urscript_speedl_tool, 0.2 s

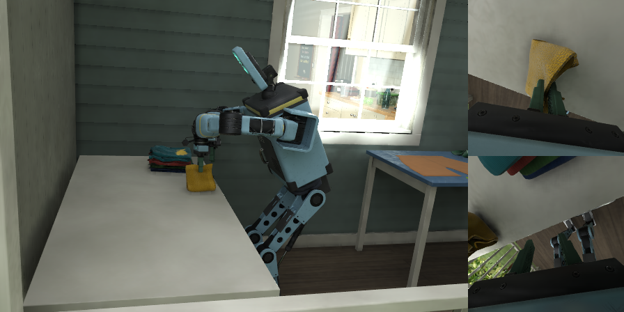R -72 633 2290, 5 91 -41, 12 41 91, 45. L -118 618 2033, 4 99 -16, -31 16 94, 9. Base. Camera 1514, 2 26 97, 100 -8 0

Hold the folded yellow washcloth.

speedl(in_tool([0.000, 0.000, 0.000, 0.00, 0.00, 0.00]), a=5) # right
rq_move(150) # right
speedl(in_tool([-0.008, -0.042, -0.114, -0.21, -0.02, -0.11]), a=5) # left
rq_move(244) # left
set_base([0.000, 0.000, 0.00])
